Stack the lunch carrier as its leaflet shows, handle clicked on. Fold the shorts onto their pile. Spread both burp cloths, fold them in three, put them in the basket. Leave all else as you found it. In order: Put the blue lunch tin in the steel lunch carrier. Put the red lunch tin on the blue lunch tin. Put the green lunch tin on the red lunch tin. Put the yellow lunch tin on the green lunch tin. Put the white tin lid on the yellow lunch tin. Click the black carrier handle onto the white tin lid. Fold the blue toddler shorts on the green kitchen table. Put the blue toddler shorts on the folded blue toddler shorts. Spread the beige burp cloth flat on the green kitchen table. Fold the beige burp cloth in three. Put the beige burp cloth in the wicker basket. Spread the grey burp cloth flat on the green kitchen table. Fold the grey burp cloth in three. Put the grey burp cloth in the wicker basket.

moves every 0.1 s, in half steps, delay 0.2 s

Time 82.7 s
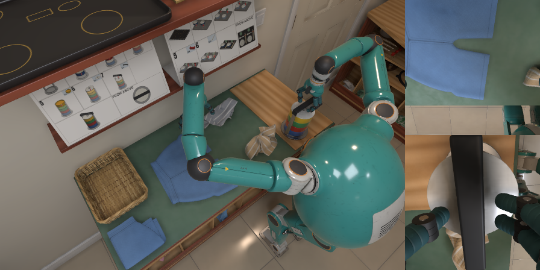C557 R613739444499600500558501418045t500468645i512530646m488531647e676689484 L489719409501600499584500555126t500575645i512426647m488426647e494692342

R500484500t500495500i500505500m500505500
R498464502
R491454504500502500500
R481454506500504498500
R473462508500504498500
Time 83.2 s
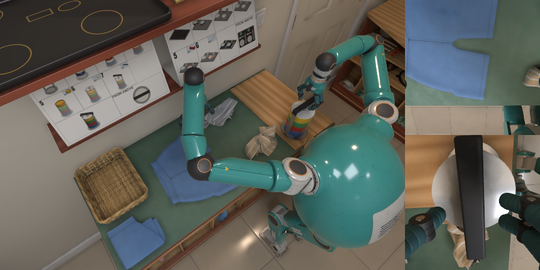C557 R612732445499600500557501418053t500464645i512534646m488535647e675687483 L489719409501600499584500555126t500575645i512426647m488426647e494692342

R473472508500504498500e476480493
R482486504500504500500e487486495
R494496501
hold
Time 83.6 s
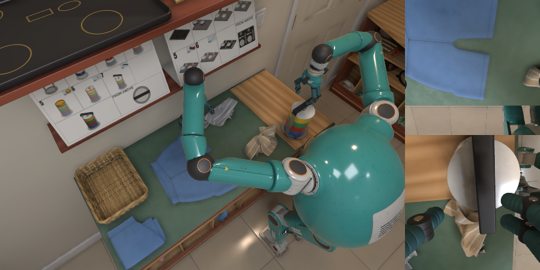C557 R607726446500600500555500416054t500464645i512535646m488535646e670683482 L489719409501600499584500555126t500575645i512426647m488426647e494692342

hold
hold
B500501500
B499504500
B499507500
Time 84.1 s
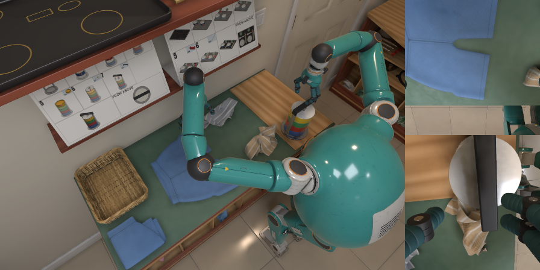C557 R607726446500600500555500416054t500464645i512535646m488535646e670683482 L489719409501600499584500555126t500575645i512426647m488426647e494692342

B499510500
B499513500
B498516500
B497519500
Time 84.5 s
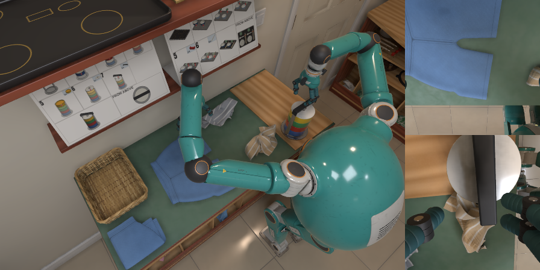C557 R604726444500600500555500416054t500464645i512535646m488535646e667683479 L485719406501600499584500555126t500575645i512426647m488426647e490692339

B497521500
B497523500
B497526500
B497528500
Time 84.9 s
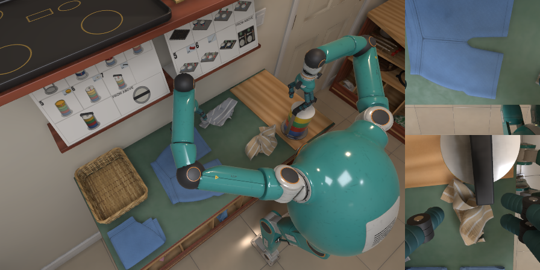C557 R597726438500600500555500416054t500464645i512535646m488535646e660683473 L479719400501600499584500555126t500575645i512426647m488426647e483692333

B496530500
B496531500
B496533500
B496534500
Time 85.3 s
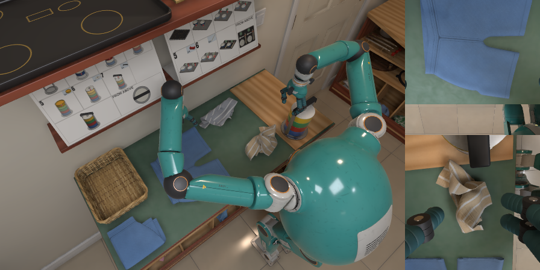C557 R587726429500600500554500416054t500464645i512535646m488535646e650683465 L469719391501600499584500555126t500575645i512426647m488426647e473692325

B495536500
B495537500
B495538500
B495539500
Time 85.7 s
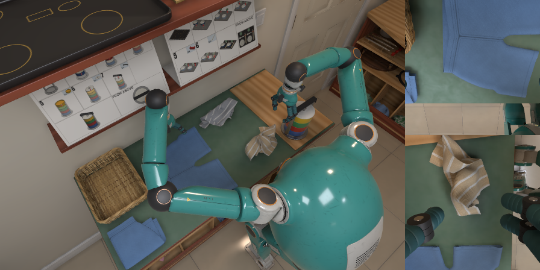C557 R575726419500600500554500416054t500464645i512535646m488535646e638683455 L457719381501600499584500555126t500575645i512426647m488426647e461692314

B495539500
B495539500
B495539500
B496539500
